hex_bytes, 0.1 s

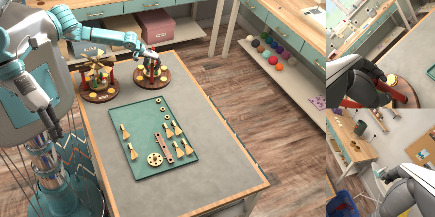R -266 593 500, 0 100 0, 71 0 -71, 96, tips 15 -12 123, 21 106 124, 4 106 125. L -13 1081 1306, 3 100 -1, -93 2 -35, 24, tips 15 -28 124, 24 -67 125, 7 -66 125. Base. Camera 1208, 3 73 68, 100 -4 0

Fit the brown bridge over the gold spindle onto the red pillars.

80080080080080080000080080080080080080080080080081580274C800800800BF0800800800800800800800800800800800800
